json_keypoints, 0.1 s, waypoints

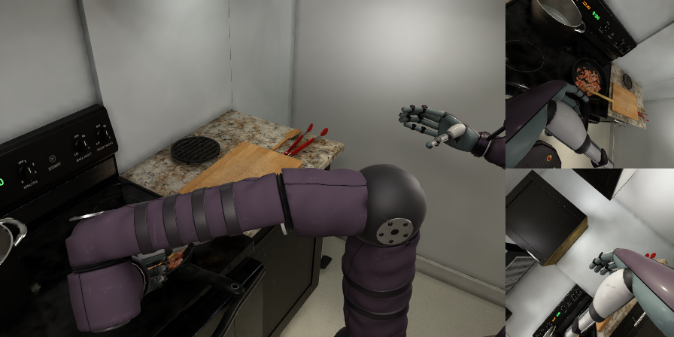R 543 -115 1226, -4 100 8, 98 3 19, 114, tips 15 -24 137, 21 109 141, 4 109 141, -13 110 136, -28 111 118. L 239 487 1205, 64 -71 -30, -48 -67 56, 82, tips 15 25 137, 15 -109 141, 7 -35 80, -9 -32 70, -22 -31 63. Camera -371 450 1749, 83 -14 -54, -17 -99 -1
{"right": {"points": [548.2, -234.9, 1216.4, 477.4, -117.1, 1213.1, 609.2, -113.7, 1238.3], "thumb": [15.1, -24.4, 137.4], "index": [21.1, 109.2, 140.6], "middle": [3.9, 109.5, 140.5], "ring": [-12.6, 110.0, 135.9], "little": [-28.1, 111.1, 118.2]}, "left": {"points": [161.8, 571.9, 1240.7, 214.1, 452.7, 1233.6, 263.3, 521.2, 1176.6], "thumb": [15.1, 24.7, 137.3], "index": [15.1, -109.4, 140.5], "middle": [6.6, -34.7, 80.4], "ring": [-9.2, -31.7, 70.5], "little": [-22.1, -31.5, 62.8]}}

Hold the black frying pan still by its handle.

{"right": {"points": [548.4, -234.7, 1216.1, 477.7, -116.8, 1212.9, 609.5, -113.5, 1238.0]}, "left": {"points": [261.2, 611.7, 1208.9, 273.9, 485.6, 1178.4, 333.6, 546.4, 1122.3], "thumb": [15.0, 24.4, 137.4], "index": [15.6, -109.4, 140.6], "middle": [6.6, -34.7, 80.3], "ring": [-9.2, -31.8, 70.4], "little": [-21.9, -31.8, 63.5]}}
